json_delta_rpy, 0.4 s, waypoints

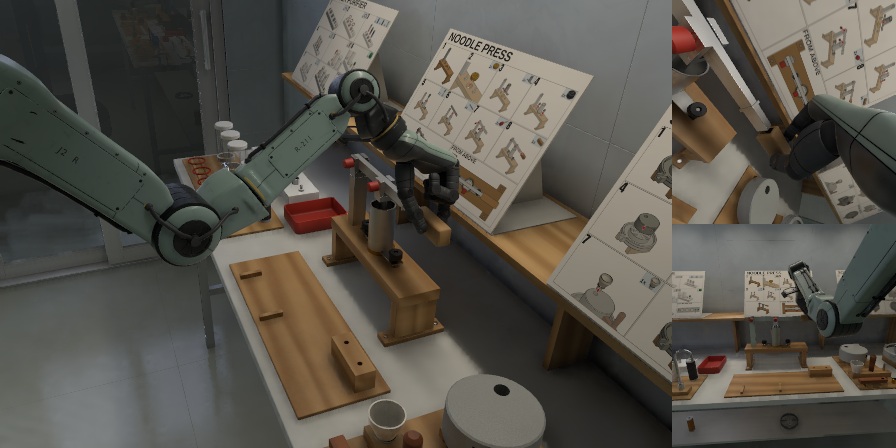R 756 62 269, 2 -47 -88, 100 10 -2, 10, tips 23 35 148, 21 73 150, 8 54 76, -13 52 67. Camera 280 -692 746, 32 81 -49, 94 -35 2

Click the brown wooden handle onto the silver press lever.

{"arm": {"position": {"x": 0.7, "y": 5.8, "z": -0.4}, "rotation": {"roll": -0.3, "pitch": 0.5, "yaw": 2.0}, "grip": 0.00, "thumb": {"thumb_x": 0.0, "thumb_y": 27.0, "thumb_z": -10.0}, "index": {"index_x": 5.0, "index_y": -26.3, "index_z": -10.6}, "middle": {"middle_x": 0.0, "middle_y": -0.5, "middle_z": 0.4}, "ring": {"ring_x": 0.0, "ring_y": 0.1, "ring_z": 0.0}}}
